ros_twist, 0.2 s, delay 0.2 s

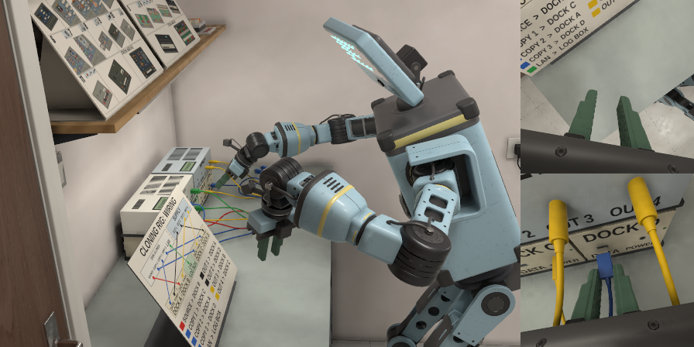R 709 -394 48, 70 -1 -71, -3 -100 0, 16. L 437 408 223, 19 -22 -96, -75 -66 0, 26. Base. Camera 279 1609 900, 13 -92 -37, -99 -12 -5

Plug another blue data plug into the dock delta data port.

right_twist: {linear: {x: 0.038, y: -0.002, z: 0.002}, angular: {x: 0.00, y: 0.00, z: 0.00}}
right_gripper: {position: 0.000}
left_twist: {linear: {x: 0.000, y: 0.000, z: 0.000}, angular: {x: 0.00, y: 0.00, z: 0.00}}
left_gripper: {position: 0.026}
cmd_vel: {linear: {x: -0.002, y: -0.001}, angular: {z: 0.00}}
